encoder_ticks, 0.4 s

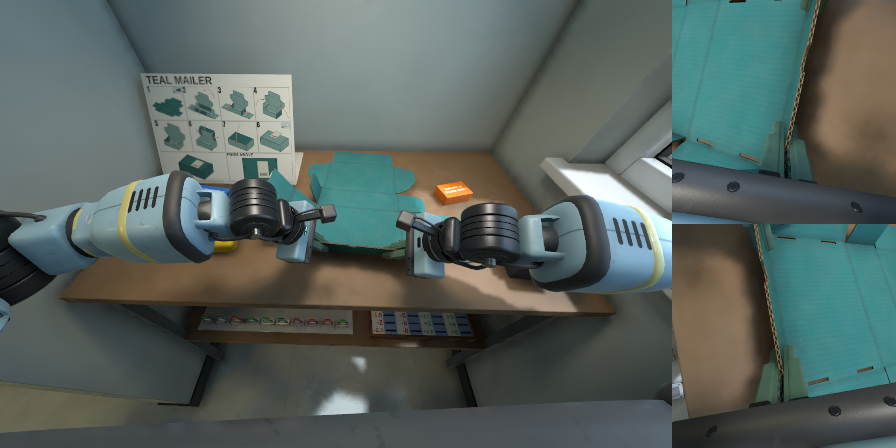R joints 107 55 -90 128 -122 52 -7, 483 -130 44, 41 46 -79, 91 -15 39, 3. L joints 109 32 -89 112 -114 59 -21, 509 15 42, 28 -45 -85, -91 15 -38, 3. Torso joints 357. Base. Head -2 49. Camera 209 -3 455, 66 -3 -75, -4 -100 0
3263,2679,1026,3503,659,2644,1966,3,3294,2416,1034,3317,756,2721,1806,3,357,0,0,2048,2022,2601

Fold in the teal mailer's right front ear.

3270,2675,1023,3505,669,2658,1955,20,3294,2415,1034,3316,753,2721,1811,0,357,0,0,2048,2023,2601
